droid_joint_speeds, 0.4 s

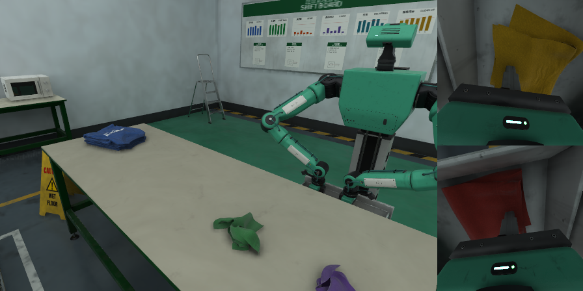R joints 59 30 -122 107 46 -62 8, 323 -138 643, -5 -6 -100, -100 1 5, 0. L joints 54 19 -116 102 47 -66 10, 320 34 643, -4 0 -100, 100 0 -4, 0. Torso joints 686. Base. Camera 1563 296 1459, -67 -64 -37, -69 72 0

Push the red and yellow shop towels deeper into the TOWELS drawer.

[0.00, 0.00, -0.01, 0.00, -0.35, -0.04, 0.18, 1.00, 0.02, -0.01, -0.02, 0.00, -0.31, -0.05, 0.15, 1.00, -0.001, 0.000, 0.000, 0.000]
